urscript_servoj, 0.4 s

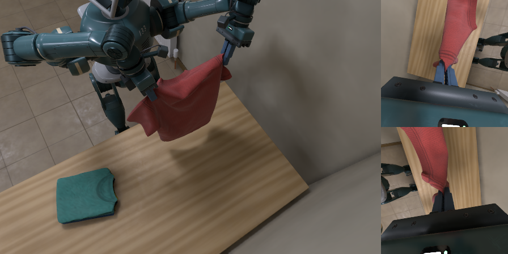R joints 146 22 -111 73 -42 89 -43, 460 -74 1354, 22 23 -95, 97 1 23, 3. L joints 126 41 -77 78 -63 105 -42, 458 191 1360, 23 -35 -91, -97 -1 -24, 4. Torso joints 430. Base. Camera 846 -243 2010, -33 29 -90, 53 85 8
servoj([2.5476, 0.3797, -1.9400, 1.2744, -0.7395, 1.5577, -0.7537]) # right
rq_move(249) # right
servoj([2.1916, 0.7243, -1.3403, 1.3566, -1.0910, 1.8390, -0.7267]) # left
rq_move(245) # left
set_torso([0.430])
set_base([0.000, 0.000, 0.0000])

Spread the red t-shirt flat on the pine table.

servoj([2.6169, 0.3778, -1.9277, 1.2769, -0.8538, 1.4803, -0.7740]) # right
rq_move(255) # right
servoj([2.2671, 0.7420, -1.3440, 1.3540, -1.1784, 1.7593, -0.8137]) # left
rq_move(241) # left
set_base([0.000, 0.000, -0.0001])
